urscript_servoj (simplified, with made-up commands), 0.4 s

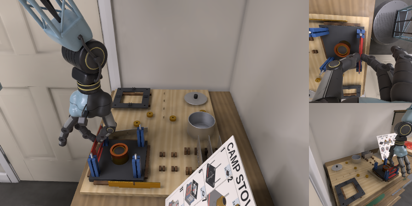R joints 23 33 35 134 -39 28 -128, 493 62 130, -7 1 -100, -99 13 7, 0, tips 0 -11 175, 30 95 176, 0 8 177, -30 96 176. Torso joints 588. Base. Camera 646 -483 634, 5 81 -58, 100 -7 -2
servoj([0.4093, 0.5712, 0.6183, 2.3382, -0.6814, 0.4880, -2.2333])
rq_move(255)
set_thumb([0.000, -0.011, 0.175])
set_index([0.030, 0.095, 0.176])
set_middle([0.000, 0.008, 0.177])
set_ring([-0.030, 0.096, 0.176])
set_torso([0.588])
set_base([0.000, 0.000, 0.0000])

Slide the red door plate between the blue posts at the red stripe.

servoj([0.3610, 0.6056, 0.5632, 2.3374, -0.7329, 0.4464, -2.1863])
set_thumb([0.000, 0.005, 0.167])
set_index([0.030, 0.094, 0.176])
set_middle([0.000, -0.017, 0.164])
set_ring([-0.030, 0.095, 0.176])
set_base([0.000, 0.000, -0.0001])
